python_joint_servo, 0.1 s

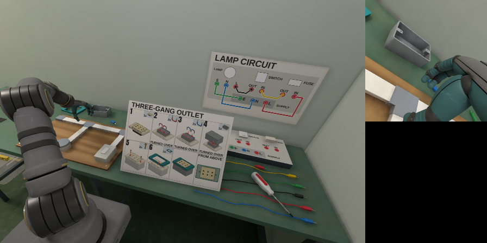R joints -49 42 -4 72 -41 55 81, 511 333 82, 1 -6 -100, 96 -26 3, 52, tips 13 5 104, 18 69 105, 3 70 105. Torso joints 492. Base. Camera -76 -296 600, 80 15 -58, 23 -97 8
arm.servo_j([-0.849, 0.734, -0.063, 1.264, -0.710, 0.964, 1.418])
arm.gripper.move(0.052)
arm.move_thumb(0.013, 0.005, 0.104)
arm.move_index(0.018, 0.069, 0.105)
arm.move_middle(0.003, 0.070, 0.105)
torso.move(0.492)
base.move(0.000, 0.000, 0.000)

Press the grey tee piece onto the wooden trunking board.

arm.servo_j([-0.885, 0.460, -0.064, 1.512, -0.715, 1.007, 1.420])
arm.gripper.move(0.051)
arm.move_thumb(0.013, 0.006, 0.104)
arm.move_index(0.018, 0.071, 0.105)
arm.move_middle(0.003, 0.071, 0.105)
